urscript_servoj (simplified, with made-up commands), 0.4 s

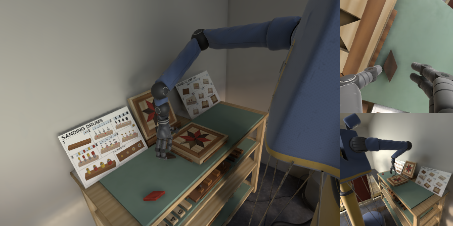R joints 88 20 -115 102 -59 -6 72, 673 22 63, -2 10 -99, -14 98 10, 73, tips 0 -48 176, 15 47 178, -15 47 178. Torso joints 884. Camera 132 752 773, 49 -74 -46, -86 -51 -10
servoj([1.5369, 0.3423, -2.0120, 1.7847, -1.0372, -0.0984, 1.2653])
rq_move(133)
set_thumb([0.000, -0.048, 0.176])
set_index([0.015, 0.047, 0.178])
set_middle([-0.015, 0.047, 0.178])
set_torso([0.884])

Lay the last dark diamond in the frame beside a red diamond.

servoj([1.5201, 0.3312, -2.0139, 1.7711, -1.0302, -0.1108, 1.2619])
